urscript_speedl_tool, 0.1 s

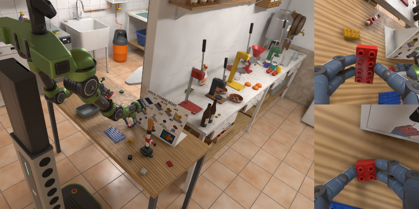R -71 1235 1426, 0 100 1, 94 0 -34, 29, tips 0 -24 145, 12 22 147, -12 22 147. L -270 1088 1611, 70 71 7, 60 -53 -60, 25, tips 0 19 144, 12 -23 146, -12 -23 146. Base. Camera 1259, 7 58 81, 99 -12 0

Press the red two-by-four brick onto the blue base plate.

speedl(in_tool([0.003, 0.016, -0.104, -0.17, 0.22, 0.26]), a=5) # right
rq_move(228) # right
set_thumb([0.000, 0.038, -0.018]) # right
set_index([0.000, -0.008, -0.019]) # right
set_middle([0.000, -0.008, -0.018]) # right
speedl(in_tool([0.002, -0.001, 0.003, 0.00, 0.00, 0.00]), a=5) # left
rq_move(235) # left
set_thumb([0.000, 0.000, 0.000]) # left
set_index([0.000, 0.000, 0.000]) # left
set_middle([0.000, 0.000, 0.000]) # left
set_base([0.000, 0.000, 0.00])
